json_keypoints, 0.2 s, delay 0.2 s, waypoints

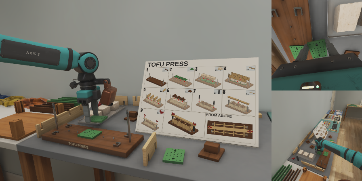R 613 -113 910, 0 0 -100, 92 38 0, 57. Base. Camera 126 -773 1185, 75 63 -22, 63 -77 -7
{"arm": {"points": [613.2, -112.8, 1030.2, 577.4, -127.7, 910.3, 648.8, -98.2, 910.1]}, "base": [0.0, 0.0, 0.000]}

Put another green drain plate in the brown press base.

{"arm": {"points": [562.1, -92.3, 1039.2, 529.1, -102.4, 919.3, 594.8, -82.4, 919.2]}, "base": [0.1, -0.1, 0.000]}
